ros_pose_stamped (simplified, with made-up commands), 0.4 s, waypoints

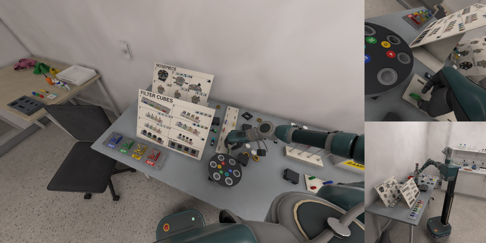R 373 -357 51, -1 0 -100, 59 81 -1, 5, tips 15 33 124, 15 61 125, 6 43 75, -10 40 66, -21 39 60. Base. Head -14 51. Camera 126 -25 679, 61 -15 -78, -24 -97 0
pose: {position: {x: 0.3733, y: -0.3567, z: 0.0514}, orientation: {x: -0.311, y: -0.950, z: 0.003, w: 0.005}}
gripper: {position: 0.0046}
thumb: {thumb_x: 0.0150, thumb_y: 0.0326, thumb_z: 0.1245}
index: {index_x: 0.0155, index_y: 0.0609, index_z: 0.1253}
middle: {middle_x: 0.0064, middle_y: 0.0434, middle_z: 0.0747}
ring: {ring_x: -0.0100, ring_y: 0.0402, ring_z: 0.0663}
little: {little_x: -0.0215, little_y: 0.0391, little_z: 0.0598}
base: {forward: 0.0000, left: 0.0000, turn_left: 0.000}
head: {pan: -0.244, tilt: 0.890}

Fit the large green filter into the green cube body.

pose: {position: {x: 0.3732, y: -0.3564, z: 0.0359}, orientation: {x: -0.312, y: -0.950, z: 0.003, w: 0.004}}
gripper: {position: 0.0047}
thumb: {thumb_x: 0.0151, thumb_y: 0.0327, thumb_z: 0.1245}
index: {index_x: 0.0157, index_y: 0.0618, index_z: 0.1254}
middle: {middle_x: 0.0056, middle_y: 0.0433, middle_z: 0.0747}
ring: {ring_x: -0.0101, ring_y: 0.0403, ring_z: 0.0669}
little: {little_x: -0.0214, little_y: 0.0391, little_z: 0.0603}
